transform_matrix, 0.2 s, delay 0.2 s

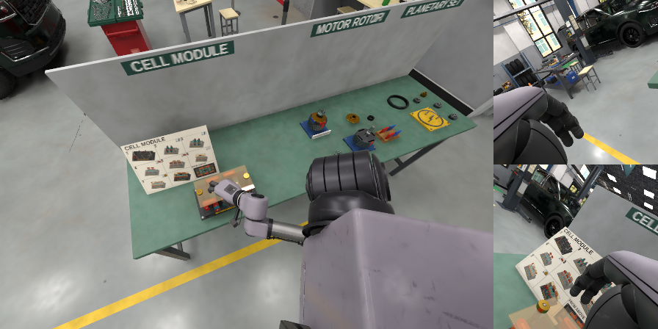R 341 -323 1058, 35 -12 -93, 82 -45 37, 62, tips 14 8 124, 24 85 125, 5 86 125, -11 40 66, -27 38 59. L 229 276 1057, 30 -14 -94, -95 -10 -29, 42, tips 15 -18 124, 23 -75 125, 5 -75 125, -13 -76 122, -34 -76 109. Base. Camera 173 -67 1787, 10 -51 -86, -98 -19 0
right matrix: 0.459 0.816 0.352 0.341 0.887 -0.446 -0.124 -0.323 0.056 0.369 -0.928 1.058; gripper: 0.062; thumb: 0.014 0.008 0.124; index: 0.024 0.085 0.125; middle: 0.005 0.086 0.125; ring: -0.011 0.040 0.066; little: -0.027 0.038 0.059
left matrix: 0.054 -0.953 0.298 0.229 -0.986 -0.099 -0.136 0.276 0.160 -0.287 -0.945 1.057; gripper: 0.042; thumb: 0.015 -0.018 0.124; index: 0.023 -0.075 0.125; middle: 0.005 -0.075 0.125; ring: -0.013 -0.076 0.122; little: -0.034 -0.076 0.109
base: 0.000 0.000 0.000

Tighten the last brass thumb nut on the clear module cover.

done
